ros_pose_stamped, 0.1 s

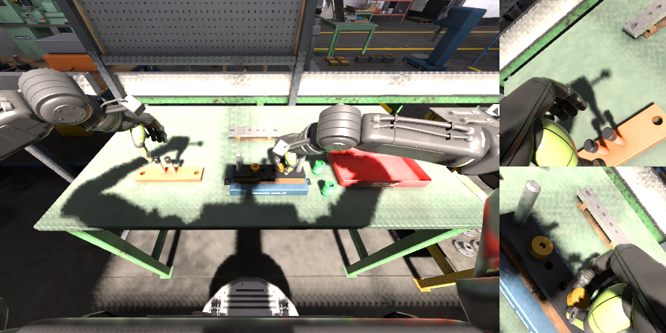R 432 -98 78, -1 -1 -100, 91 41 -1, 19, tips 17 29 124, 21 63 126, 4 62 125, -12 57 122, -28 59 109. L 459 269 128, 0 -7 -100, -100 5 0, 66, tips 15 -6 124, 21 -87 126, 4 -87 125, -12 -88 122, -28 -89 109. Base. Head 0 48. Camera 100 1 446, 67 0 -74, 0 -100 0
right_pose: {position: {x: 0.4324, y: -0.0983, z: 0.0778}, orientation: {x: -0.545, y: -0.838, z: 0.005, w: 0.001}}
right_gripper: {position: 0.0189}
right_thumb: {thumb_x: 0.0167, thumb_y: 0.0287, thumb_z: 0.1241}
right_index: {index_x: 0.0215, index_y: 0.0633, index_z: 0.1256}
right_middle: {middle_x: 0.0038, middle_y: 0.0619, middle_z: 0.1253}
right_ring: {ring_x: -0.0123, ring_y: 0.0567, ring_z: 0.1219}
right_little: {little_x: -0.0278, little_y: 0.0590, little_z: 0.1089}
left_pose: {position: {x: 0.4594, y: 0.2686, z: 0.1281}, orientation: {x: 0.688, y: -0.725, z: 0.025, w: 0.027}}
left_gripper: {position: 0.0656}
left_thumb: {thumb_x: 0.0152, thumb_y: -0.0064, thumb_z: 0.1241}
left_index: {index_x: 0.0211, index_y: -0.0869, index_z: 0.1257}
left_middle: {middle_x: 0.0038, middle_y: -0.0872, middle_z: 0.1252}
left_ring: {ring_x: -0.0124, ring_y: -0.0876, ring_z: 0.1216}
left_little: {little_x: -0.0275, little_y: -0.0888, little_z: 0.1094}
base: {forward: 0.0000, left: 0.0000, turn_left: 0.000}
head: {pan: 0.002, tilt: 0.836}

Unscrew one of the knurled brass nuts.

right_pose: {position: {x: 0.4325, y: -0.0987, z: 0.0779}, orientation: {x: -0.399, y: -0.917, z: 0.002, w: 0.003}}
right_gripper: {position: 0.0040}
right_thumb: {thumb_x: 0.0182, thumb_y: 0.0599, thumb_z: 0.1111}
right_index: {index_x: 0.0201, index_y: 0.0441, index_z: 0.1185}
right_middle: {middle_x: 0.0042, middle_y: 0.0523, middle_z: 0.1212}
right_ring: {ring_x: -0.0124, ring_y: 0.0566, ring_z: 0.1219}
right_little: {little_x: -0.0277, little_y: 0.0590, little_z: 0.1089}
left_pose: {position: {x: 0.4595, y: 0.2684, z: 0.1282}, orientation: {x: 0.688, y: -0.725, z: 0.025, w: 0.027}}
left_thumb: {thumb_x: 0.0152, thumb_y: -0.0067, thumb_z: 0.1241}
left_index: {index_x: 0.0211, index_y: -0.0867, index_z: 0.1257}
left_middle: {middle_x: 0.0037, middle_y: -0.0876, middle_z: 0.1251}
left_ring: {ring_x: -0.0124, ring_y: -0.0874, ring_z: 0.1216}
left_little: {little_x: -0.0274, little_y: -0.0888, little_z: 0.1094}
base: {forward: -0.0001, left: 0.0002, turn_left: 0.000}
head: {pan: 0.001, tilt: 0.834}
